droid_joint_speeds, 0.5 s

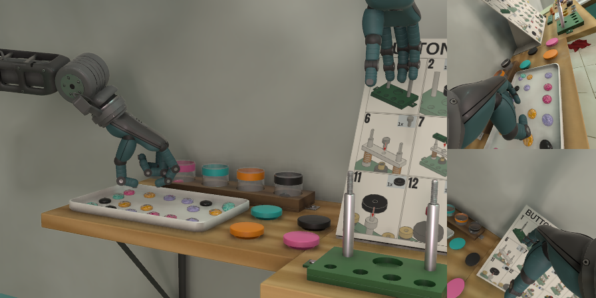R joints 13 132 -52 144 22 -17 94, 330 -415 250, 0 0 -100, 100 0 0, 96, tips 15 -12 123, 21 106 124, 4 106 125, -13 107 122. L joints 29 38 -81 119 16 -53 31, 317 -5 38, 0 0 -100, -60 80 0, 15, tips 17 -26 107, 17 -69 108, 6 -43 74, -10 -41 66. Torso joints 518. Camera -616 -686 312, 86 48 -17, 49 -87 0

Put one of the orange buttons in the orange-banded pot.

[0.00, 0.00, 0.00, 0.00, 0.00, 0.00, 0.00, 0.00, 0.000, 0.000, 0.000, 0.000, 0.000, 0.000, 0.000, 0.000, 0.000, 0.000, 0.000, 0.000, 0.06, 0.00, -0.08, -0.08, 0.14, 0.13, -0.21, 0.79, 0.001, 0.002, -0.002, 0.000, 0.000, 0.000, 0.000, 0.000, 0.000, 0.000, 0.000, 0.000, 0.000]
